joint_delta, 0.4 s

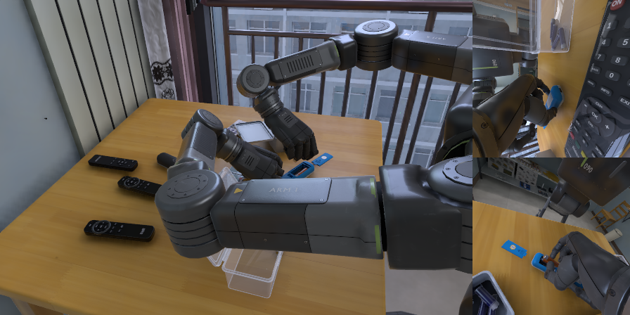R joints 98 9 -99 68 125 -106 -112, 443 -44 47, -7 -14 -99, -100 7 6, 0, tips 17 35 106, 19 56 108, 7 44 66, -10 42 58, -22 41 53. L joints 86 28 -89 76 131 -90 -155, 452 48 18, -6 -65 -76, 100 -9 0, 13, tips 12 -34 122, 14 -78 123, 7 -45 63, -10 -43 56, -22 -42 51. Torso joints 174. Base. Camera 51 587 573, 57 -59 -58, -74 -67 -5

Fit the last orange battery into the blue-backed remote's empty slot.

R498500500500497503500499t500503499i501496498m500500501r500500501l501500501 L495499497502495505499487t510457474i511557473m500500500r500501500l500500500 B500500500
